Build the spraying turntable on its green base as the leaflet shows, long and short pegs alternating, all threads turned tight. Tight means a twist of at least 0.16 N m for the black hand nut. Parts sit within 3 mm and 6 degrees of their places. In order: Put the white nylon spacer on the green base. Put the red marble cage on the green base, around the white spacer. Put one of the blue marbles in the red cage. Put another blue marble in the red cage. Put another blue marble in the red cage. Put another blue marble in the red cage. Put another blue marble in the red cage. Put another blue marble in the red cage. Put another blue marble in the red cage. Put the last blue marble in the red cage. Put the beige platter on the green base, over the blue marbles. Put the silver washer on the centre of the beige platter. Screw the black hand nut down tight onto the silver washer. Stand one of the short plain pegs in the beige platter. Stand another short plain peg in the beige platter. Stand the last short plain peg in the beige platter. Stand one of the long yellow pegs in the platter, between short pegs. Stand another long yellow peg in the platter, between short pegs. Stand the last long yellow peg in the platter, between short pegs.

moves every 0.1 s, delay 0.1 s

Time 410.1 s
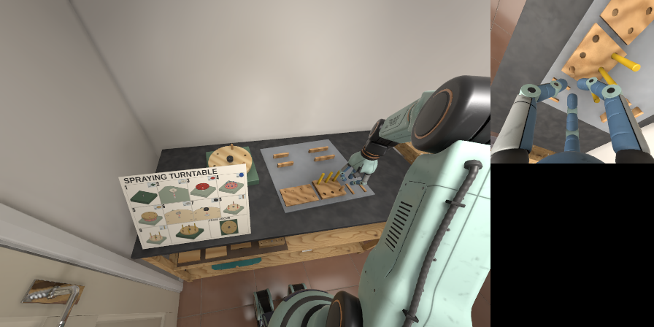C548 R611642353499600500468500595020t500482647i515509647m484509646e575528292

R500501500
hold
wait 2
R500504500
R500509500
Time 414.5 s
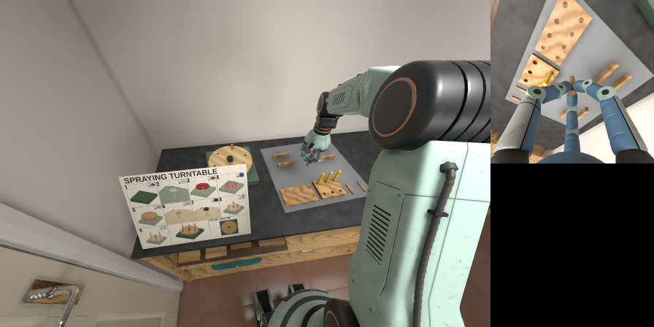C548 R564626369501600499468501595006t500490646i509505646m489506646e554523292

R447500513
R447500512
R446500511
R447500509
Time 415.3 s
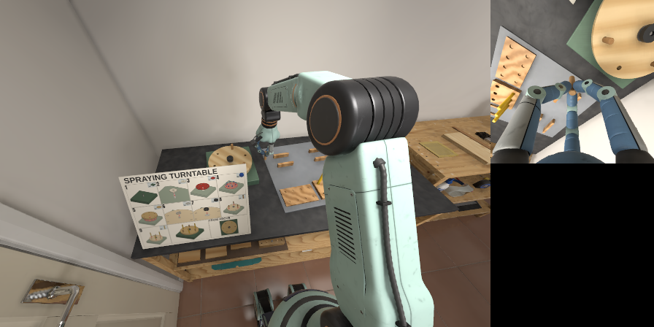C548 R517626378501600500468500595006t500490646i509505646m489506646e536531299

R446501502
R446500501
R447500502
R446500502
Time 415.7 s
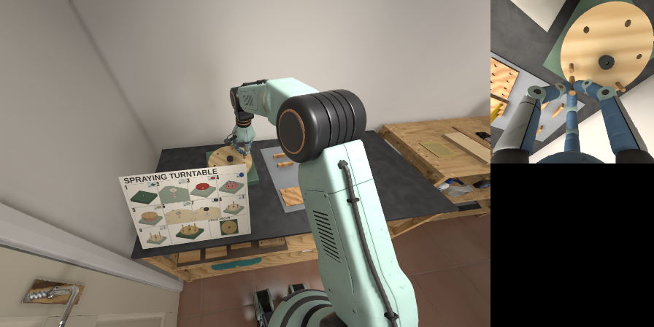C548 R493626379501600500468500595006t500490646i509505646m489506646e525537302

R445501501
R447502501
R453508501
R463515501
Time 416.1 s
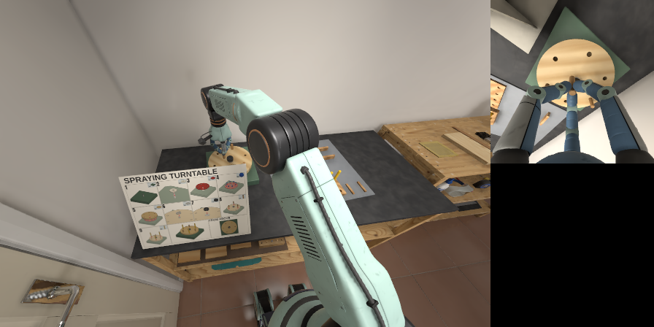C548 R469626379501600500468500595006t500490646i509505646m489506646e513548305

R478518501
R493515501
R499508500
hold
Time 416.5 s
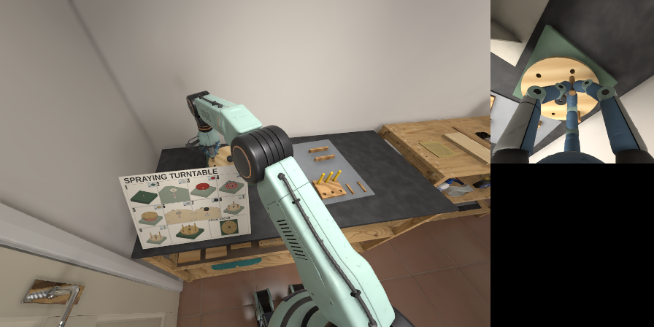C548 R459633379501600500468500595006t500490646i509505646m489506646e506558307

R500500500
hold
hold
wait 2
R500506500
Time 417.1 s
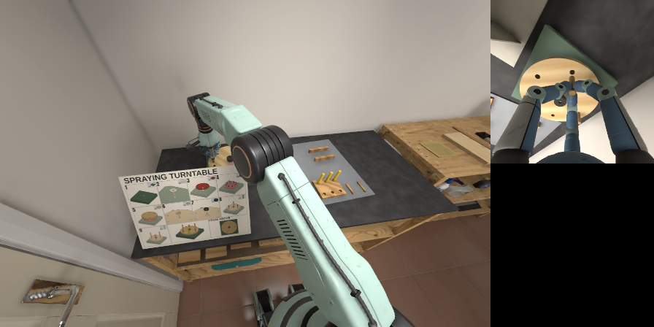C548 R459633379500600500468500595006t500490646i509505646m489506646e506558307

R499512500
R499514500
R499512500
R500510500
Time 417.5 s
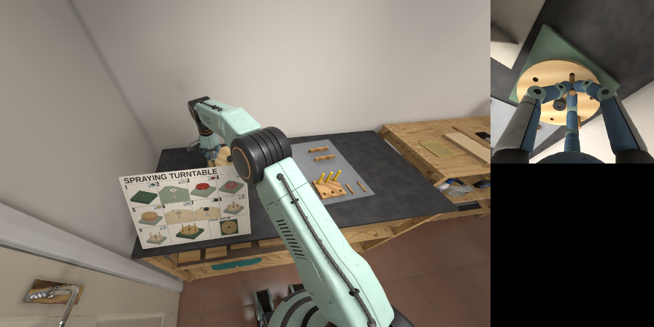C548 R458637379500600500468500595006t500490646i509505646m489506646e506559308

R500508500
R500505500t500514492i480490486
hold
hold
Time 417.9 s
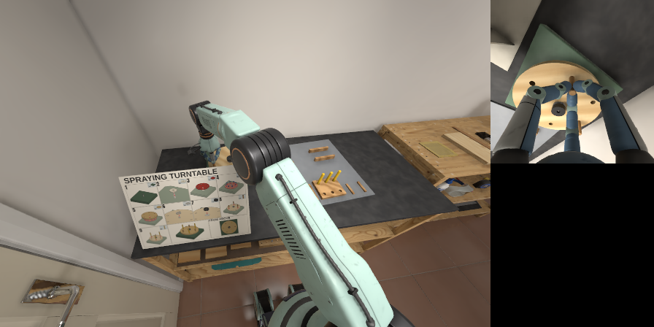C548 R458641379500600500468500595006t500490646i509505646m489506646e506560308

hold
R500502500
R500505500
R500506500
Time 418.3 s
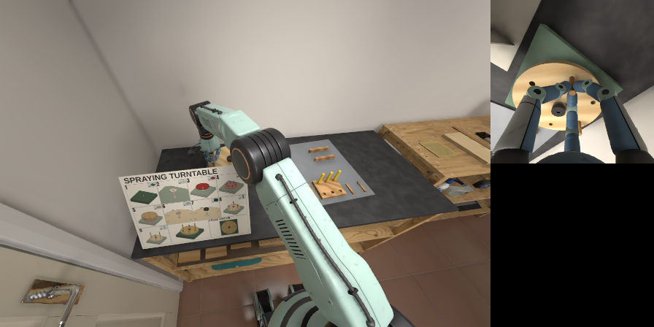C548 R458641379500600500468500595006t500490646i509505646m489506646e506560308

R500505500
hold
Rt500511494i484492490m515493491
Rt500504498i494497497m505497497
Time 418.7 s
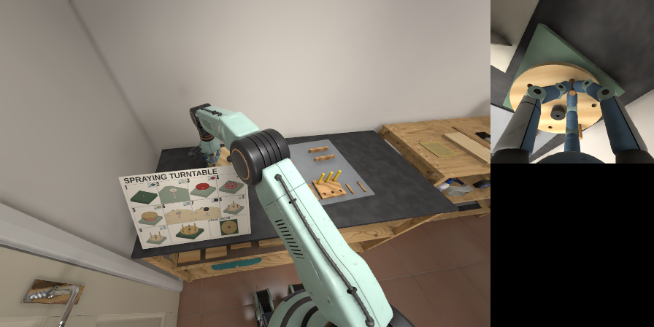C548 R458643379500600500468500595006t500490646i509505646m489506646e506561308

Rt500499500i501500500m499500500
Rt500497500i503501500m498501500
Rt500495500i504502500m496502500
Rt500493500i506504500m494504500
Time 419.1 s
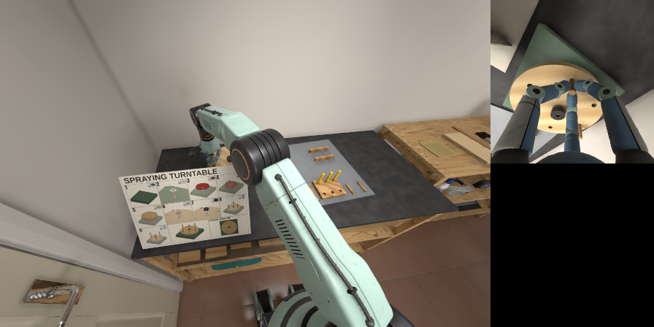C548 R458643379500600500468500595010t500488646i511506647m487507646e506560308

Ri505503500m496503500
Ri503502500m499501500
hold
hold
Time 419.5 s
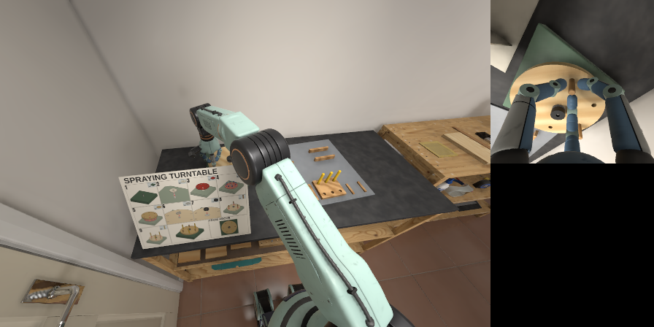C548 R458643379500600500468500595022t500481646i516509647m483510646e506560308

hold
R500494500
R502488500
R509481500
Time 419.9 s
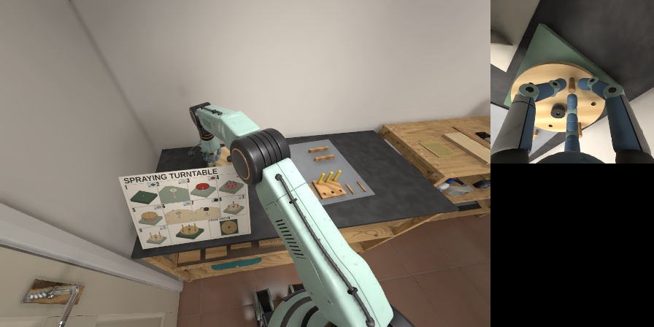C548 R458641379500600500468500595022t500481646i516509647m484509646e506560308

R519478501i499499500
R534484502t500504498i494497497m505497498
R546495503500499500500t500501500i499500500m499500500
R551500503t500504498i494497497m505497497
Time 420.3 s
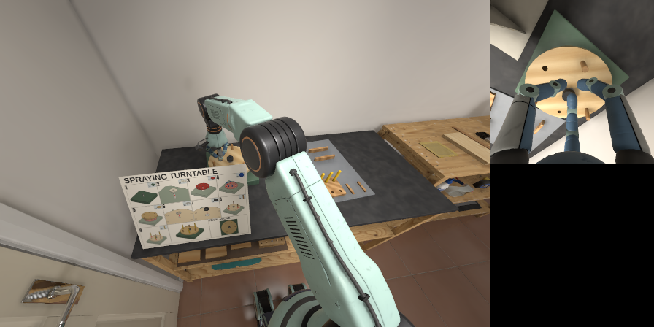C548 R470634380500600500468500595017t500483646i514508645m486508645e511552307

R552500503499499500500t500508497i490494495m510495495
R553500503t500499501i502501501m499501501
R553500502
R552500501500499499500
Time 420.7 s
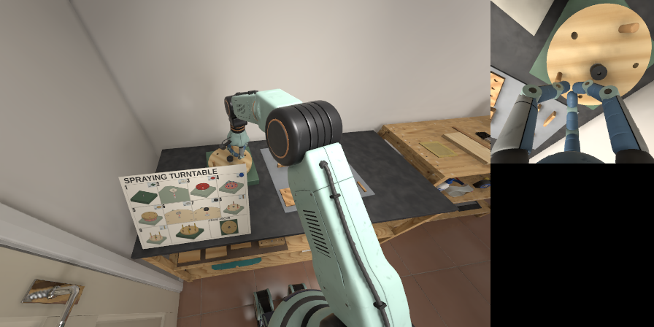C548 R492635381499600500467500594010t500486645i510506644m489506644e523543306

R552500499
R551500497500499500500
R551500495
R552500493
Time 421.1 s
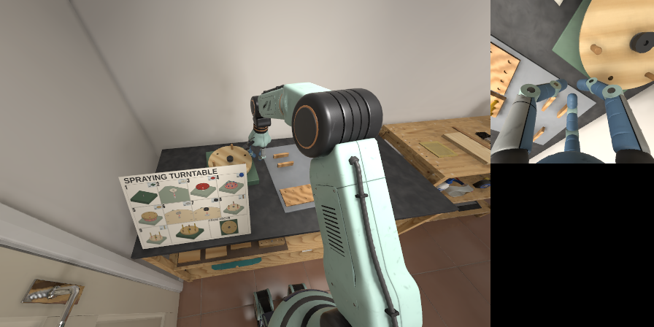C548 R515635381499600500465500594019t500482646i515509646m485509646e534536304

R552500492500499499500
R551500491
R550500490
R551500488
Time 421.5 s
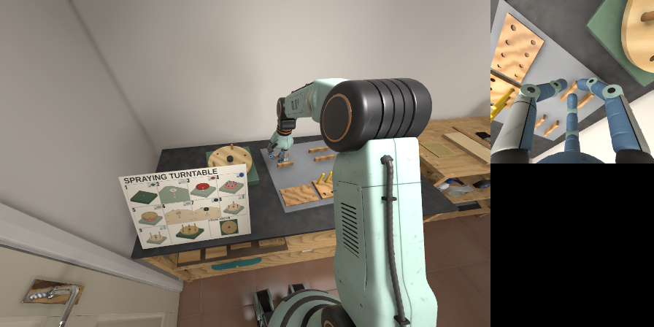C548 R538635377499600500465499593019t500482646i515509646m485509646e543531300

R550500487499499499500
R550500486
R550500486
R549500485500499500500
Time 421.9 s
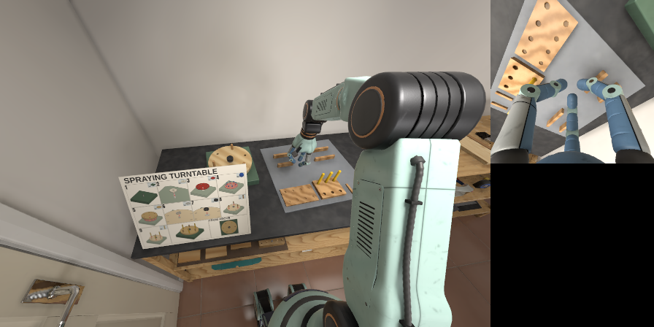C548 R560635372499600500464500593019t500482646i515509646m485509646e552528297

R549500485
R545500485
R539500487
R528500490
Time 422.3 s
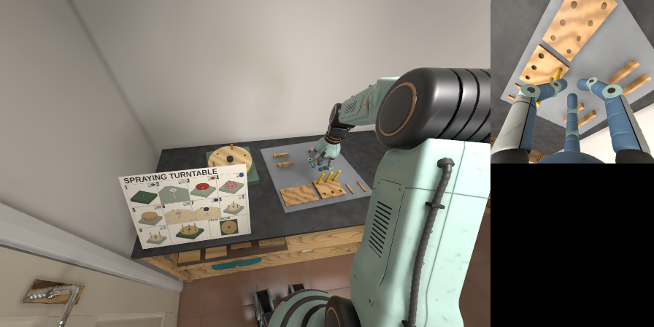C548 R580635365499600500463499593019t500482646i515509646m485509646e560526294

R517500494500499499500
R508500498
hold
hold
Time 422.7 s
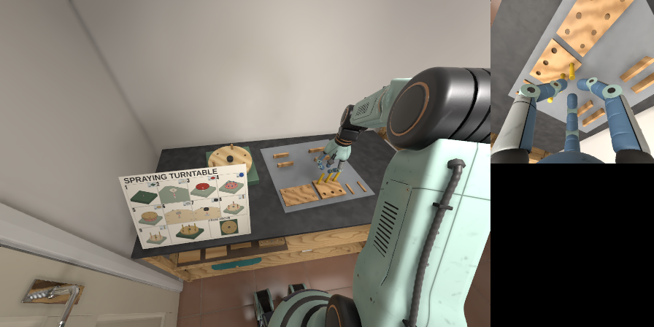C548 R587635363499600500462499592019t500482646i515509646m485509646e564525293

hold
hold
R500507499
R499514499
R499523500499500499500
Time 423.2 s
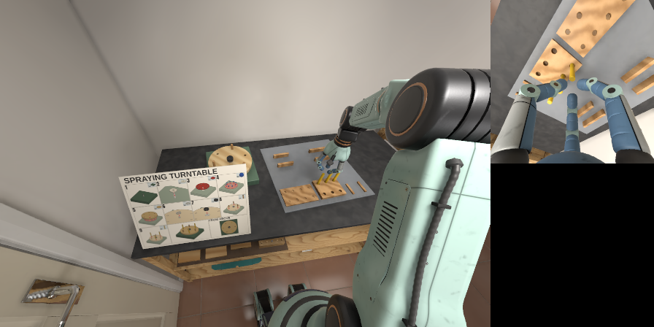C548 R587637363500600500462500593019t500482646i515509646m485509646e564526293

R499530499
R499531499
R500526500
R500520500
